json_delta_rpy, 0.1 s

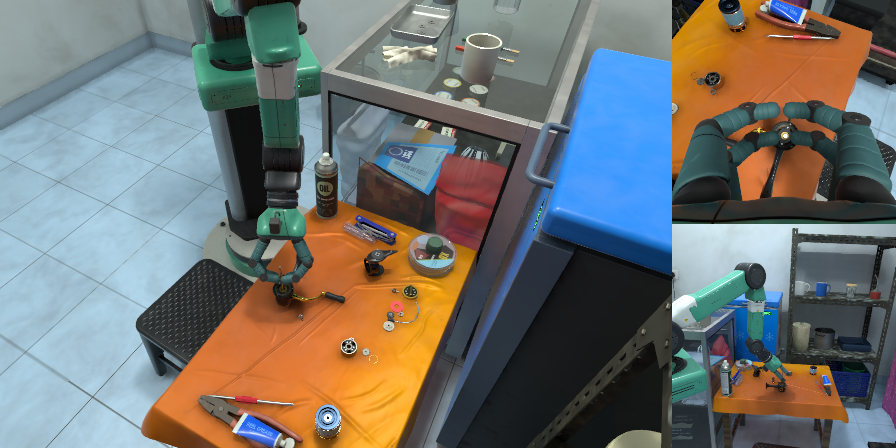R 582 -29 87, 61 -22 -76, -32 -95 2, 2, tips 18 -11 129, 18 7 127, -18 14 130, -18 -13 130. Camera 1104 -75 792, -66 20 -72, 29 96 0

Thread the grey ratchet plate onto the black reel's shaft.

{"arm": {"grip": 0.18, "thumb": {"thumb_x": 0.0, "thumb_y": -1.3, "thumb_z": 0.7}, "index": {"index_x": 0.0, "index_y": 2.2, "index_z": 0.7}, "middle": {"middle_x": 0.0, "middle_y": 2.0, "middle_z": 0.9}, "ring": {"ring_x": 0.0, "ring_y": -3.0, "ring_z": 0.0}}}
